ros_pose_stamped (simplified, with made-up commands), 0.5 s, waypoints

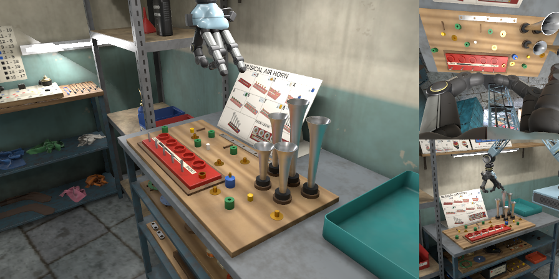R 700 186 337, -1 0 -100, -1 -100 0, 18, tips 0 -22 158, 30 124 157, 0 19 160, -30 124 157. Base. Camera 210 -593 523, 48 77 -42, 84 -54 -4
pose: {position: {x: 0.7001, y: 0.1862, z: 0.3366}, orientation: {x: -1.000, y: 0.005, z: 0.004, w: 0.001}}
gripper: {position: 0.0183}
thumb: {thumb_x: 0.0000, thumb_y: -0.0221, thumb_z: 0.1579}
index: {index_x: 0.0303, index_y: 0.1243, index_z: 0.1571}
middle: {middle_x: 0.0000, middle_y: 0.0195, middle_z: 0.1600}
ring: {ring_x: -0.0303, ring_y: 0.1243, ring_z: 0.1571}
base: {forward: 0.0000, left: 0.0000, turn_left: 0.000}

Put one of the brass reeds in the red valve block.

pose: {position: {x: 0.7033, y: 0.1698, z: 0.1778}, orientation: {x: -0.994, y: -0.109, z: 0.004, w: 0.000}}
gripper: {position: 0.0180}
thumb: {thumb_x: 0.0000, thumb_y: -0.0221, thumb_z: 0.1580}
index: {index_x: 0.0303, index_y: 0.1247, index_z: 0.1567}
middle: {middle_x: 0.0000, middle_y: 0.0198, middle_z: 0.1601}
ring: {ring_x: -0.0303, ring_y: 0.1247, ring_z: 0.1567}
